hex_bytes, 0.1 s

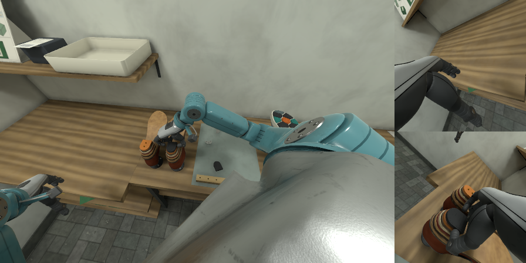R -106 454 310, 4 100 -3, -99 4 10, 30, tips 16 15 107, 16 78 108, 6 43 72. L -426 442 117, 0 100 0, 67 0 -74, 96, tips 15 12 123, 21 -106 124, 4 -106 125. Base. Head -42 49. Camera 629, 0 76 65, 100 0 0

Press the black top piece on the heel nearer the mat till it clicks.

8017FE7DA800800800AE8800800800800800800800800800800800800800800800000800800800800800800800800800800800800800800
